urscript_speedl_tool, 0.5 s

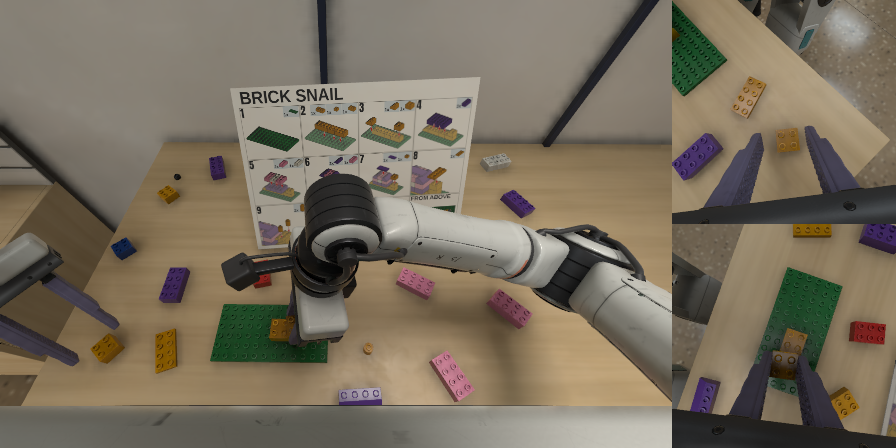R -60 450 135, -25 97 -5, -18 1 98, 30. L -379 466 118, 35 91 -24, -58 1 -81, 53. Base. Head 0 54. Camera 521, 0 81 58, 100 0 0

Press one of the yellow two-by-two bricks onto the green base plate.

speedl(in_tool([0.109, 0.028, 0.049, -0.09, -0.01, 0.32]), a=5) # right
rq_move(255) # right
speedl(in_tool([-0.006, 0.005, 0.001, 0.00, 0.01, -0.02]), a=5) # left
rq_move(150) # left
set_base([0.000, 0.000, 0.000])
set_head([0.00, 0.00])
